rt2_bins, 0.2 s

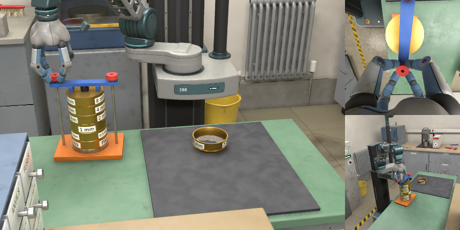R 405 -413 248, 0 0 -100, 71 -70 0, 27, tips 0 -23 157, 23 0 157, 0 23 157, -23 0 158. Base. Camera 1612 -211 707, -89 10 -45, 11 99 0

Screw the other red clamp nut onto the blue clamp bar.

0 128 128 128 128 128 40 235 128 128 128 128 128 128 128 128 128 128 128 128 128 128 128
